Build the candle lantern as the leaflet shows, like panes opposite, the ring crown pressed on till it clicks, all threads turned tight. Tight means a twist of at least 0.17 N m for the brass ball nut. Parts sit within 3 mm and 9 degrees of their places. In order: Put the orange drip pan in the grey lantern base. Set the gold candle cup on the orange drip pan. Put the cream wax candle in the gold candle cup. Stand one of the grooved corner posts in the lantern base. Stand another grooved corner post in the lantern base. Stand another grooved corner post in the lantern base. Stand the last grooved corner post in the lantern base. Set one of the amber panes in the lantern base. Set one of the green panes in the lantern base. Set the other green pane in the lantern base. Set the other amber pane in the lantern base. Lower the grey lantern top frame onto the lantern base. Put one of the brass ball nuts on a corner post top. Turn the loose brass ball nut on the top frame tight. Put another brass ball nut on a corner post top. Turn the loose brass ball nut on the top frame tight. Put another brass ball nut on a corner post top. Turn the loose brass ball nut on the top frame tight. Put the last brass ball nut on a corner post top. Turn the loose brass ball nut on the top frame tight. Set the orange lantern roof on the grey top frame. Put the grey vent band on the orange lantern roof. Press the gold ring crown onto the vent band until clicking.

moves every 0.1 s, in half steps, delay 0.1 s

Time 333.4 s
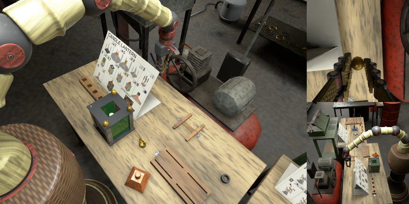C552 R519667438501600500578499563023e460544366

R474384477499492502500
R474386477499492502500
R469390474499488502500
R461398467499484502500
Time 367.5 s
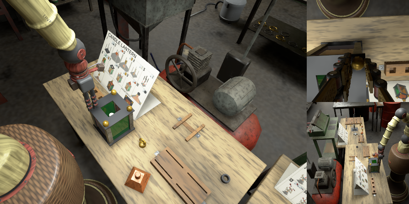C552 R440665373501600500447500585024e418502330

R500498496500612500500
R500498496498610499500
R500498496498610499500
R499498497500612500500
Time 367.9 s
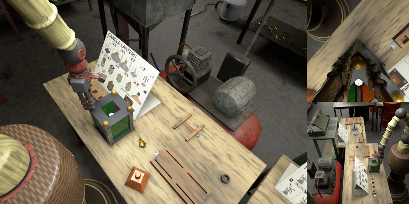C552 R441665373501600499522500598023e418503330

R501498498500612500500
R501498498500612500500
R501498498500612500500
R501498498500612500500
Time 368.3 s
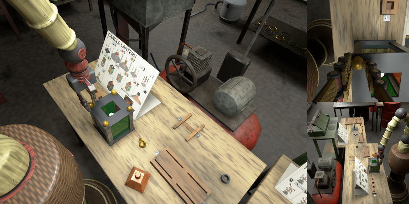C552 R440665372500600499584500554023e418503330

R502498501500610500500
R502498501500610500500
R502498501501612498500
R503498499501612498500
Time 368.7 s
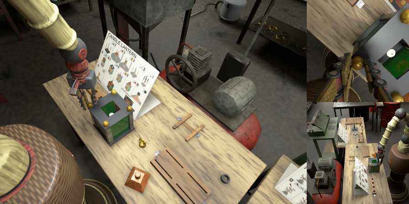C552 R440665372499600498598501479023e419503331

R504498500501612498500
R504498500501612498500
R504498500499612497500
R504498500499612497500
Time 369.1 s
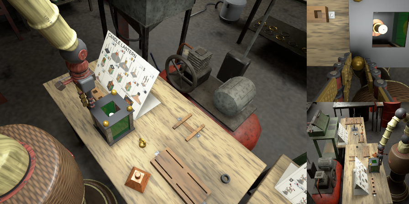C552 R440665373498600499555500416023e419503330

R505498498501612498500
R505496498501612498500
R504496497501610498500
R503496499501598498500
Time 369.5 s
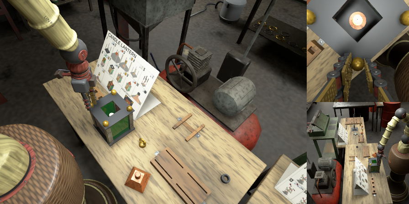C552 R440665373499600500481500402023e419503330

R503496499501584498500
R503496499500564500500
R503496499500548500500
R503496499501534498500
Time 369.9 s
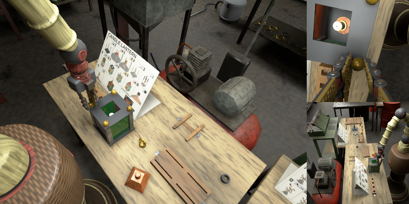C552 R440665373498600500439499421023e419503330

R503496499501522498500
hold
hold
R504496497501536498500
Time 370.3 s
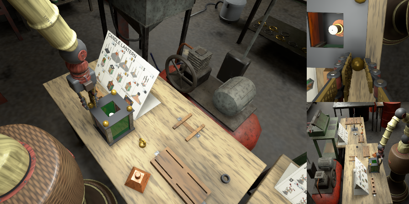C552 R440665373499600500431499427023e419503330

R504496497501570498500
R504496497501590498500
R504496497500592500500
R503496499500584500500
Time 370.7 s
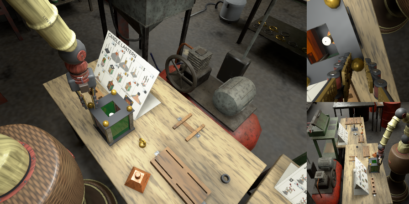C552 R440665373499600501404500473023e419502330

R504496500501572498500
R504496497501556498500
R504496497501544498500
R504496497500530500500
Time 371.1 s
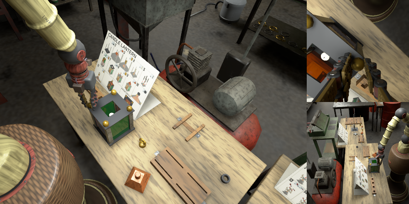C552 R440665373500600501401500514023e419502330

R504496500500518500500
R505496498501510498500
R504496497501504498500
hold
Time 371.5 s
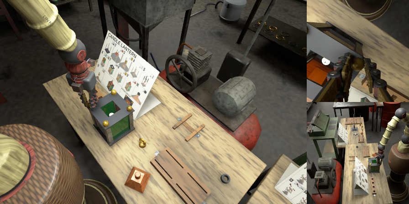C552 R440665373500600501402500522023e419502330

hold
R501498498500500500500
hold
hold
hold
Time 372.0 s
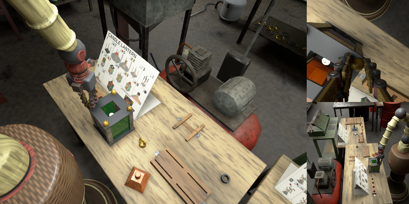C552 R440665373500600501402499522023e419502331

R499498497
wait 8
R499496497500500500512
hold
hold
hold
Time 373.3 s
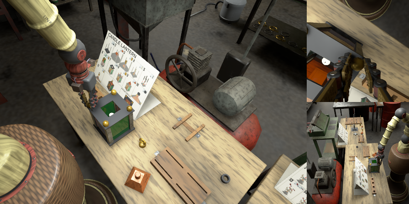C552 R440665373500600501402500522023e419502330

hold
hold
R502498496
hold
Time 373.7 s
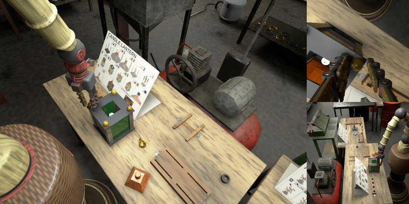C552 R440665373500600501402500522035e419502330

hold
hold
hold
R502474496501500498500
R508450493501500498505
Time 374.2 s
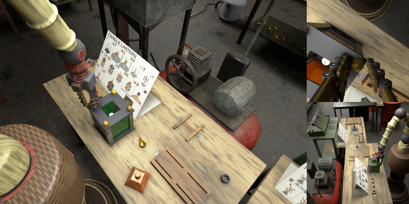C552 R440665373500600501402500522035e418501329

R525438475501498498500
R542448448500494500500
R560468428499490502500
R570488417499486502500
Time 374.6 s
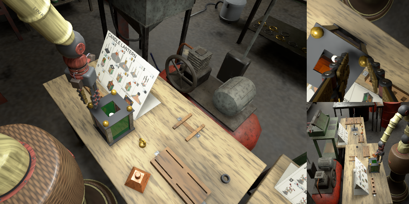C552 R446654366501600502402500519037e416496317

R574498413498484499500
R573502412498482499500
R571508411498482499500
R571518411498480499500
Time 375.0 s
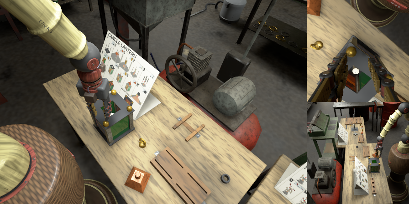C552 R461654349499600502400499508040e422496311

R570528413496480498500
R568538416496482498500
R565550422497482496500
R562556422499482497500
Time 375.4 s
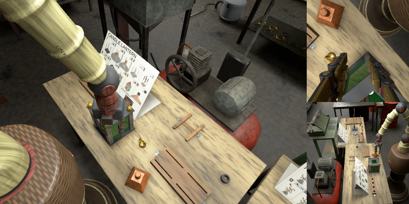C552 R475660332499600501400499495040e434500309

R560560423498484499500
R561560426496486498500
R558560427497488496500
R555556432497490496500
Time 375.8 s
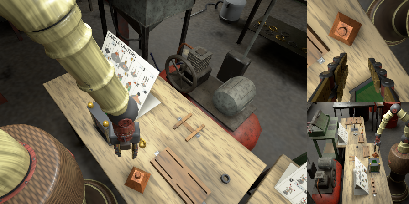C552 R487673318499600501401499484040e450509305

R542546443499492497500
R531534460
R516516479
R504504493
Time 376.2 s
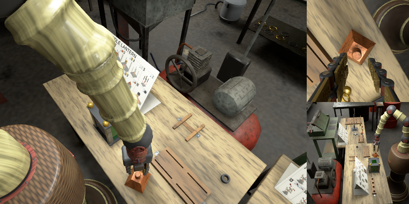C552 R496682307499600501402499480040e459515301

R498498499498498499500
R496498500
hold
R497506501
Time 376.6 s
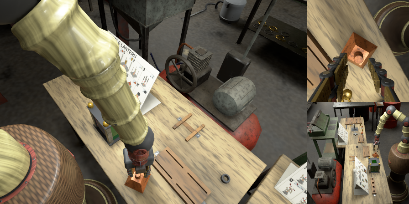C552 R496682307500600500402500479040e459515301

R496522503
R495540504
R496552503
R497550501
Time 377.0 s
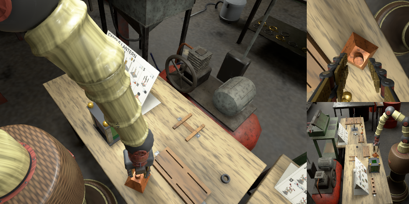C552 R496688308499600500402499479040e464521302

R496538500
R497520501
R496508500
R498498499
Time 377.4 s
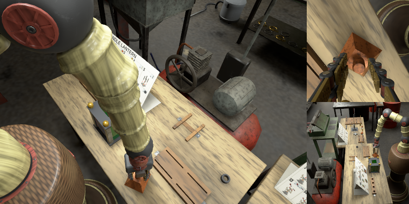C552 R496696308499600500402499479040e468526303

hold
R498496499500500500473
hold
hold
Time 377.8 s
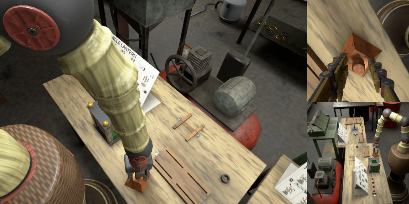C552 R496696308499600500402499479040e468526303

hold
hold
hold
hold
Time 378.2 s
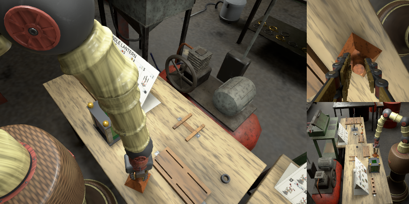C552 R496696308499600500402499479023e468526303

hold
hold
hold
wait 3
R497498501
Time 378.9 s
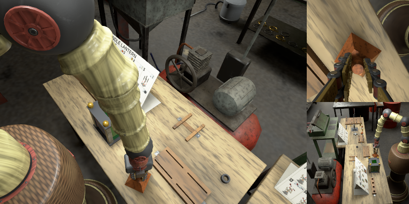C552 R496696308499600500402499479022e468526303

hold
R496498503
hold
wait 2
R496476500
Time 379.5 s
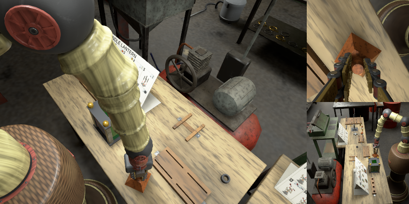C552 R496696308499600500402499479022e468526303

R495450502
R495418509501502498500
R487398516
R482388529500504500500
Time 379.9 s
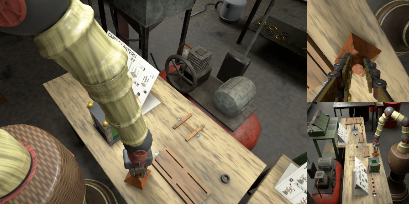C552 R495682310500600500402500480022e458515302

R475388541500506500500
R471396553500510500500
R467402562500512500500
R463406564501512503500
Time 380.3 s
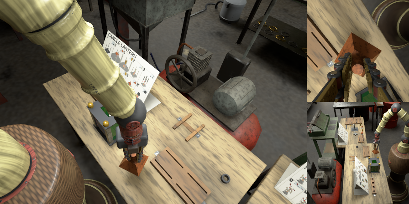C552 R489662320501600500401501486022e439501304

R462406566502514501500
R462406566502516501500
R460410569502518501500
R457422579502518501500
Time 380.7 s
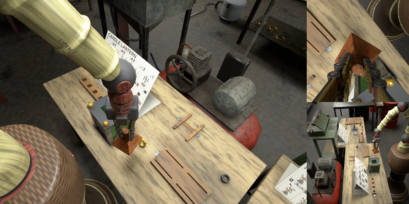C552 R482644333501600500400501496022e422493303

R453440586502522501500
R449464595502524501500
R446484600502524501500
R443498601502522501500
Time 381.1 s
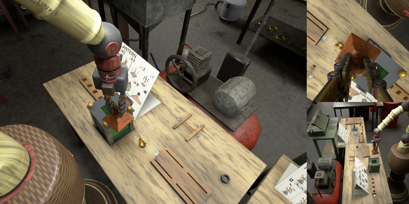C552 R472636352501600499401501512022e416491306

R444506599502520501500
R452530585502516501500
R462556566502512501500
R478564536
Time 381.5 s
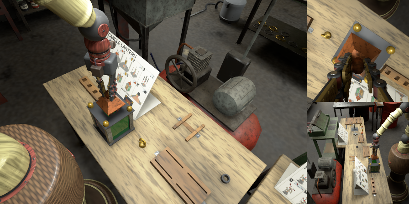C552 R462642370501600499403501523022e418494316

R492554514
R500528500
R498508495
hold
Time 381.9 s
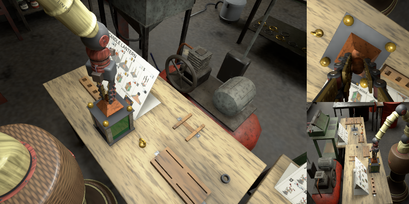C552 R461650372501600500403501524022e422497321

hold
hold
hold
hold
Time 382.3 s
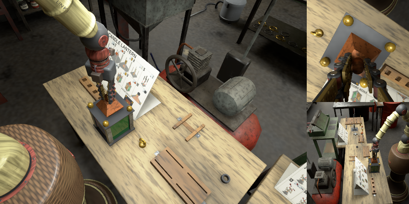C552 R461650372501600500403501524022e422497322

R505496496
hold
hold
hold
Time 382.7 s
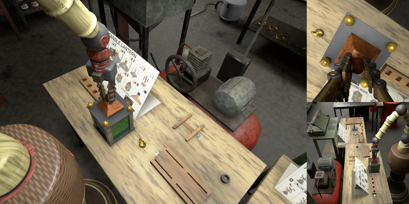C552 R461650372501600500403501524022e422497322

R500500496502500501500
R501504494503500504500
R500502491
hold
hold
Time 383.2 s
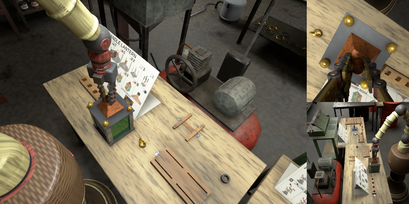C552 R462651371499600501403499524022e423498322

hold
hold
R501496498
R501498498
R499502497
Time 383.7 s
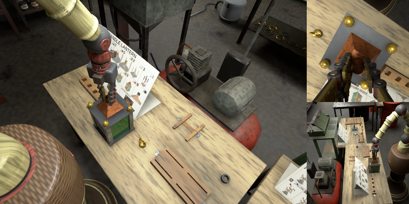C552 R462651371499600501403499524022e423498322

R499504497
R499504497
R499504497
R499506497
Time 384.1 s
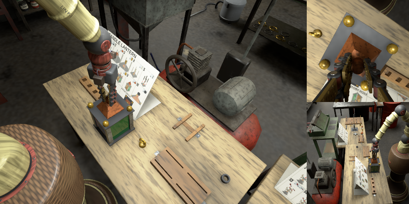C552 R461653371499600501403499524022e424499323

hold
hold
R502500496500502500511
hold
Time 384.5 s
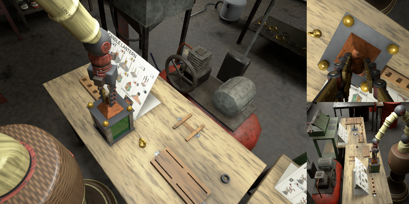C552 R461654371499600501403499524022e424499323

hold
R499500497
hold
hold
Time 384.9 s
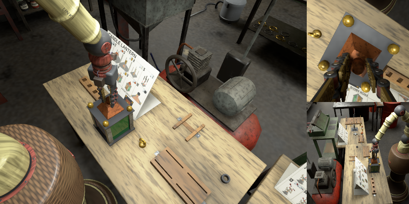C552 R462654371499600501403499525033e424499324

hold
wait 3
R500498496
hold
hold
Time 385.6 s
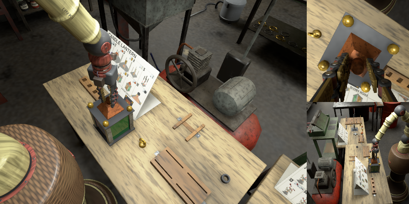C552 R461654371499600501403499525033e424499324

R499496497
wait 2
R499472497
R505448496502498501518
R528434486502494501500
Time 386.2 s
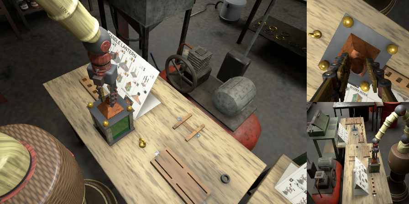C552 R462650371499600501403499524033e422497320

R557442470500490500500
R585470460500484500500
R600500454500478500500
R604526451499474502500
